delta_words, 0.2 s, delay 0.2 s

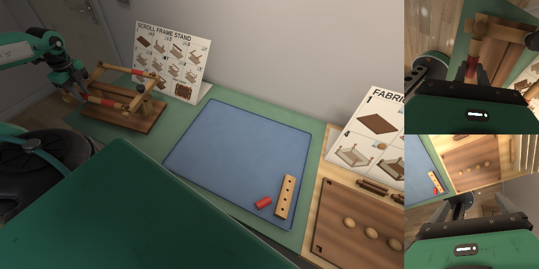R 501 262 63, 0 100 0, 80 0 -60, 110. L -469 479 558, 1 100 0, 33 -1 95, 25. Base. Head 37 53. Camera 650, 0 80 60, 100 0 0

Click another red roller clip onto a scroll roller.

R right 1 near 1 tipaway 0 L right 1 down 11 near 1 close 24 B500500500 E499500
